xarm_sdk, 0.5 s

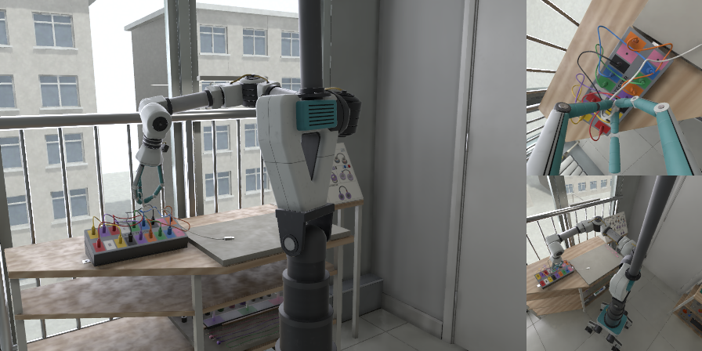R 619 71 191, 38 -1 -93, -91 17 -38, 6, tips 0 -9 198, 9 4 199, -8 6 198. Base. Camera -628 870 533, 65 -74 -18, -75 -66 -1
arm.set_servo_cartesian([619.0, 71.3, 190.6, -157.9, 3.2, -99.3])
arm.set_gripper_position(31)
arm.move_thumb(0.0, -9.1, 198.3)
arm.move_index(9.0, 3.5, 198.6)
arm.move_middle(-8.1, 5.9, 198.5)
base.move(0.0, 0.0, 0.0)

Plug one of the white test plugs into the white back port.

arm.set_servo_cartesian([682.6, 102.2, 143.8, -153.3, 14.7, -97.6])
arm.set_gripper_position(0)
arm.move_thumb(0.0, -2.3, 196.3)
arm.move_index(-2.2, -1.4, 194.5)
arm.move_middle(1.9, -0.9, 194.5)
base.move(0.1, 0.0, 0.0)
